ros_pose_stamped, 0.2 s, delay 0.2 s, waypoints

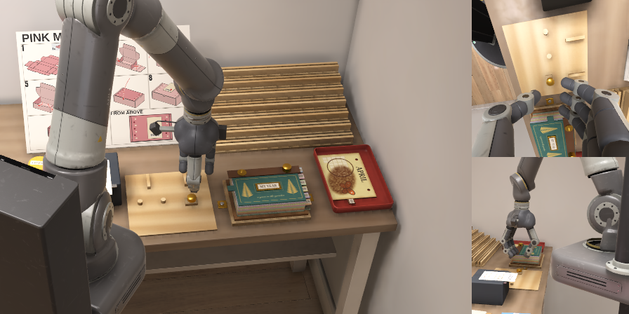R 456 -54 96, 0 0 -100, 93 37 0, 36, tips 0 -30 176, 30 28 178, 0 29 178, -30 29 178. Base. Camera -728 -589 1363, 69 26 -68, 40 -91 6
pose: {position: {x: 0.4561, y: -0.0545, z: 0.0962}, orientation: {x: 0.563, y: 0.826, z: -0.001, w: 0.002}}
gripper: {position: 0.0356}
thumb: {thumb_x: 0.0000, thumb_y: -0.0303, thumb_z: 0.1760}
index: {index_x: 0.0303, index_y: 0.0280, index_z: 0.1780}
middle: {middle_x: 0.0000, middle_y: 0.0286, middle_z: 0.1782}
ring: {ring_x: -0.0303, ring_y: 0.0286, ring_z: 0.1782}
base: {forward: 0.0000, left: 0.0000, turn_left: 0.000}

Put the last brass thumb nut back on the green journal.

pose: {position: {x: 0.4519, y: -0.0488, z: 0.0621}, orientation: {x: 0.497, y: 0.868, z: 0.001, w: -0.002}}
gripper: {position: 0.0370}
thumb: {thumb_x: 0.0000, thumb_y: -0.0307, thumb_z: 0.1761}
index: {index_x: 0.0303, index_y: 0.0277, index_z: 0.1782}
middle: {middle_x: 0.0000, middle_y: 0.0292, middle_z: 0.1783}
ring: {ring_x: -0.0303, ring_y: 0.0286, ring_z: 0.1784}
base: {forward: -0.0001, left: 0.0000, turn_left: 0.000}
